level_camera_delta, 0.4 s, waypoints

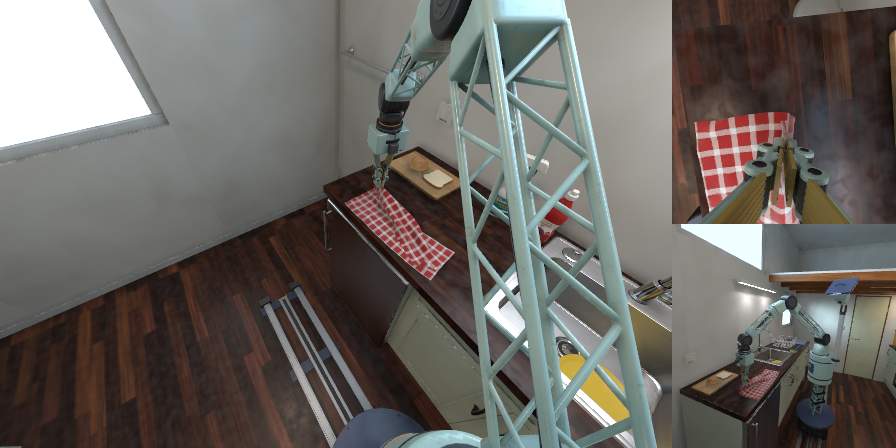R 184 654 817, 1 100 1, 95 -1 32, 2. Base. Head 19 48. Camera 907, 0 75 66, 100 0 0

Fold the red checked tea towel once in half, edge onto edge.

R486487493499496500501 B500500500
